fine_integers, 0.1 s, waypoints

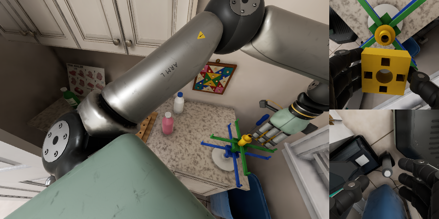R 61 -327 558, -1 0 -100, 0 100 0, 40, tips 0 -30 145, 23 28 146, 0 28 146, -23 28 146. L 546 -84 1263, -1 1 -100, 97 -25 -1, 52, tips 0 36 144, 23 -34 147, 0 -34 147, -23 -34 147. Base. Head 45 48. Camera 110 53 1662, 47 47 -74, 70 -71 0
6148,-32672,55789,24,-31286,34,3975,0,-2988,14478,2303,2757,14640,0,2757,14640,-2303,2757,14640,54585,-8402,126311,-24698,-19160,31,5231,0,3617,14433,2303,-3393,14657,0,-3384,14657,-2303,-3376,14658,0,0,0,7798,8382

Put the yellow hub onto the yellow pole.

6176,-32643,55812,24,-31248,85,4009,0,-2981,14486,2303,2791,14647,0,2791,14647,-2303,2791,14647,55057,-6007,125411,-24694,-19163,30,3785,0,-151,13050,2303,-1214,14067,0,-1206,14073,-2303,-1199,14074,14,6,3,7783,8381
